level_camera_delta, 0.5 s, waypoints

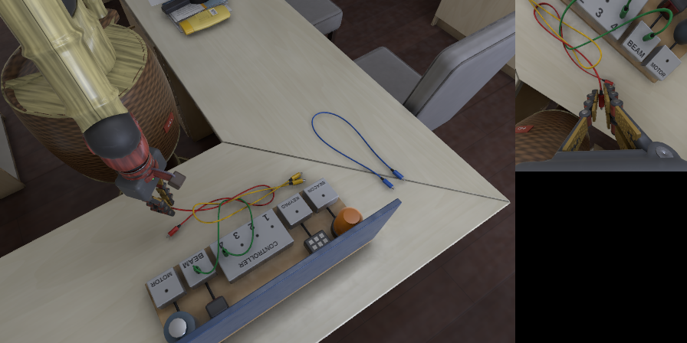R -245 687 310, 1 100 0, -30 1 -95, 11. Base. Camera 814, -4 87 49, 100 5 0

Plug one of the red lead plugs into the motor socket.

R490476433535522452489
